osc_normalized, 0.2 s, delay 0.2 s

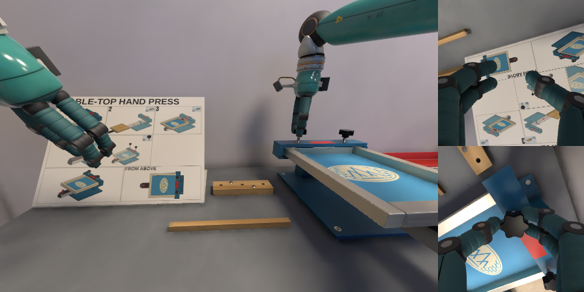R 598 -254 997, 1 1 -100, 89 -46 0, 25, tips 0 -20 145, 12 20 146, -12 24 146. L 432 193 996, 45 -11 -88, 36 93 7, 34, tips 0 26 145, 12 -25 146, -12 -25 146. Base. Camera 202 -5 1071, 96 -5 -29, -5 -100 0

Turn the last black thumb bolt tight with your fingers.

[0.005, 0.003, -0.001, -0.001, 0.004, -0.705, 0.85, 0.000, 0.000, 0.000, 0.000, 0.000, 0.000, 0.000, 0.000, 0.000, 0.000, 0.000, 0.000, 0.000, 0.000, 0.000, 0.46, 0.000, 0.000, 0.000, 0.000, 0.000, 0.000, 0.000, 0.000, 0.000, 0.000, 0.000, 0.000]
